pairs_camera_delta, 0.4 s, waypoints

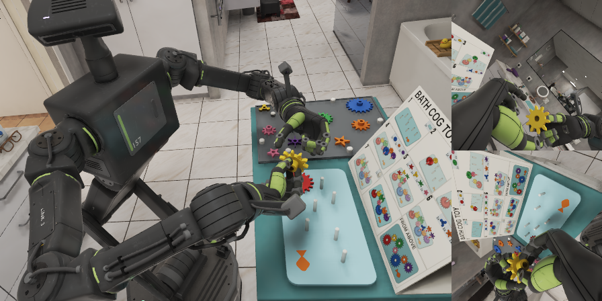R 124 35 622, 39 -66 64, 44 75 49, 12, tips 16 34 123, 24 61 125, 6 61 124, -10 43 56, -22 42 51. L 152 -8 663, -47 62 -63, -86 -16 48, 49, tips 15 -3 124, 15 -90 125, 6 -44 74, -10 -40 66, -21 -39 59. Base. Camera 738, -12 -76 -64

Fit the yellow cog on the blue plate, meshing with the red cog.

R: position x=+0 y=+0 z=+0 grip=-12 thumb thumb_x=+3 thumb_y=+19 thumb_z=-7 index index_x=-2 index_y=-12 index_z=-5 middle middle_x=+0 middle_y=-9 middle_z=-4 ring ring_x=+0 ring_y=-1 ring_z=+0 little little_x=+1 little_y=-1 little_z=+0 | L: position x=+50 y=+14 z=+64 rotation rx=+16.1 ry=+0.0 rz=-12.7 thumb thumb_x=+0 thumb_y=+0 thumb_z=+0 middle middle_x=+0 middle_y=+0 middle_z=+0 ring ring_x=+0 ring_y=+0 ring_z=-1 little little_x=+0 little_y=+0 little_z=+0 | base forward=+0 left=+0 turn_left=+0.0
